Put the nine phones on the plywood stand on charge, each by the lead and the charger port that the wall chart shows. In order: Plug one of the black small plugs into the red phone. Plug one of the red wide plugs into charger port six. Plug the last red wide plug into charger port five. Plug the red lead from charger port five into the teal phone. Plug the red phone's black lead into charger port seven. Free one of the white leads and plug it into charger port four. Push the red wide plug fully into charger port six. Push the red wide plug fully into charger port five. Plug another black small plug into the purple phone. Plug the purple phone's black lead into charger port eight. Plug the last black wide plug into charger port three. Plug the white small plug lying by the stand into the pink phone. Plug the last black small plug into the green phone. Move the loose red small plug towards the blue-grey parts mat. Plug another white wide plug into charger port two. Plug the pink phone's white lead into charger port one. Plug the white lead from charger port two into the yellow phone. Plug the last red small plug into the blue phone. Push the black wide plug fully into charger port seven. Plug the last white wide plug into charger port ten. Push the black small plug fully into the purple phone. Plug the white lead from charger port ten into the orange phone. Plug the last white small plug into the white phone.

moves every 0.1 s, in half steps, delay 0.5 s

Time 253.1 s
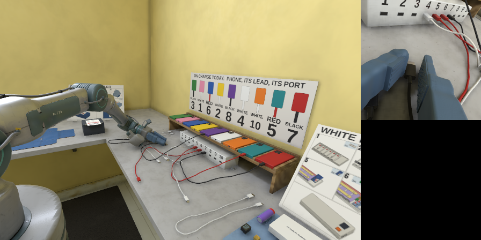C516 R477605480590535475477490403019e409531417

hold
hold
R496504496498500500496
hold
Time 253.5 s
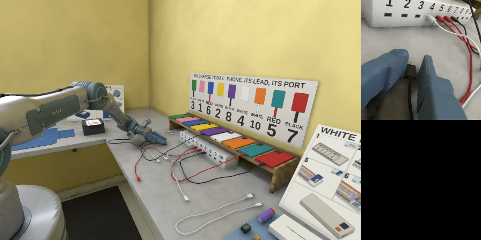C516 R477605481591534477479491403018e409530417

R496500494
R496494494
R496484494
R496474496
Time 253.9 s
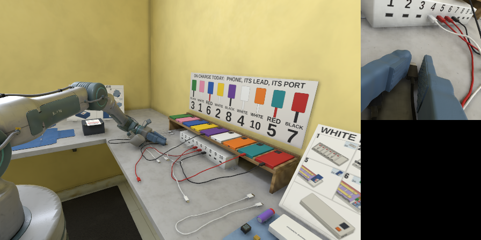C516 R477605481591535478479491403015e409530417

R498472498
hold
R498494496500500500500
hold
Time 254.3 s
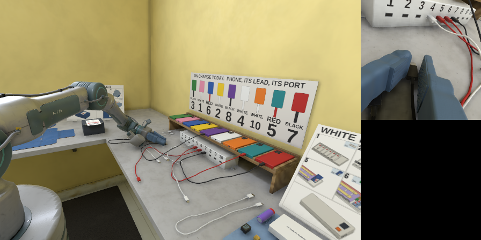C516 R477605481591534477479490403015e409530417

R498496498
R500500498
R500510498
R498514498
